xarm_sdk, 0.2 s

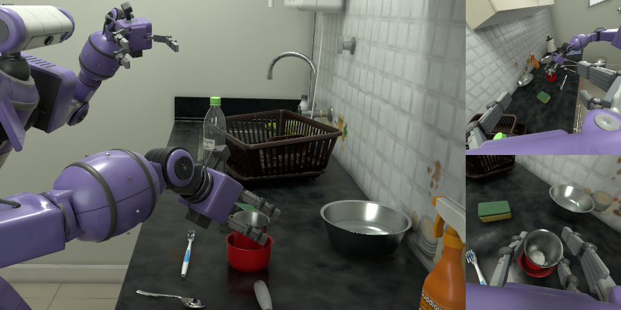R 637 -164 101, 63 52 -58, 63 -77 0, 66. L 396 279 385, 48 -83 -27, -88 -46 -12, 128. Camera 548 -1109 505, 5 96 -28, 100 -4 3
right.set_servo_cartesian([637.0, -164.2, 101.3, -179.9, -54.7, 39.3])
right.set_gripper_position(438)
left.set_servo_cartesian([395.6, 278.7, 384.7, -156.8, -72.7, -84.4])
left.set_gripper_position(850)

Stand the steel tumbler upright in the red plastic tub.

right.set_servo_cartesian([637.3, -164.4, 99.3, -180.0, -54.6, 39.3])
right.set_gripper_position(651)
left.set_servo_cartesian([395.5, 278.7, 384.8, -156.8, -72.7, -84.4])
